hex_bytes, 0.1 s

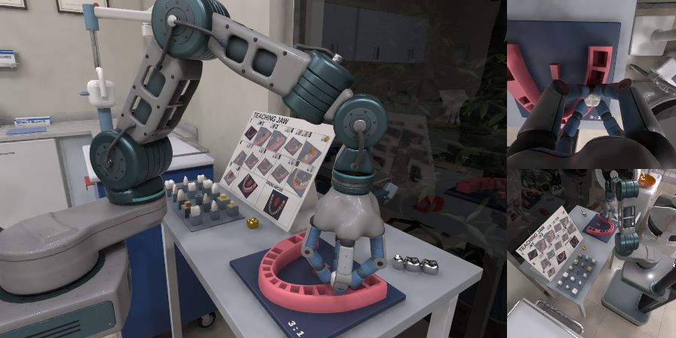R 145 320 431, -1 100 3, -25 3 -97, 22, tips 0 -19 157, 20 0 157, 0 22 157, -21 0 157. Base. Camera 383, 0 30 96, 100 0 0

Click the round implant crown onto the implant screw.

803801823800800800F39800800800800800800800800800800800800800800800
